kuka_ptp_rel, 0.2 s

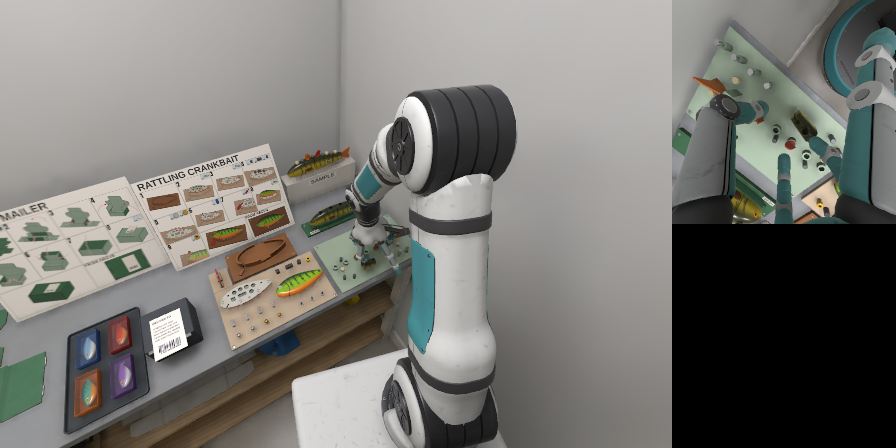R joints 3 24 122 -23 34 -74, 506 -80 84, 3 -22 -97, -1 97 -23, 68, tips 0 -42 147, 111 -36 131, 24 34 147, -25 34 147, -112 -36 130. Torso joints 699. Base. Camera 17 168 814, 63 -16 -76, -25 -97 0

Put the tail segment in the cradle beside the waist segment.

PTP_REL {A1 -0.71, A2 -0.39, A3 2.29, A4 -3.92, A5 -1.57, A6 -0.20}
GRIP(68.4)
